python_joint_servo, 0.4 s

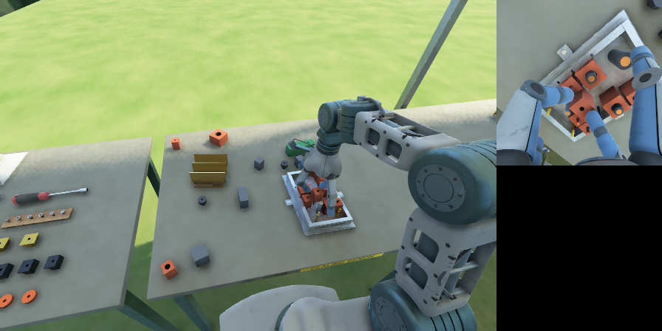R joints 93 -96 13 100 0 68 88, 417 -149 97, -2 0 -100, 8 -100 0, 32, tips 0 -24 156, 98 0 156, 0 27 158, -97 0 156. Torso joints 528. Base. Camera 19 146 652, 69 -14 -71, -20 -98 0
arm.servo_j([1.626, -1.671, 0.225, 1.748, -0.002, 1.186, 1.540])
arm.gripper.move(0.032)
arm.move_thumb(0.000, -0.024, 0.156)
arm.move_index(0.098, 0.000, 0.156)
arm.move_middle(0.000, 0.027, 0.158)
arm.move_ring(-0.097, 0.000, 0.156)
torso.move(0.528)
base.move(0.000, 0.000, 0.000)

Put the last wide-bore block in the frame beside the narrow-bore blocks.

arm.servo_j([1.598, -1.975, 0.157, 1.807, 0.037, 1.189, 1.393])
arm.gripper.move(0.073)
arm.move_thumb(0.000, -0.045, 0.157)
arm.move_index(0.120, 0.000, 0.141)
arm.move_middle(0.000, 0.046, 0.157)
arm.move_ring(-0.121, 0.000, 0.141)
torso.move(0.530)
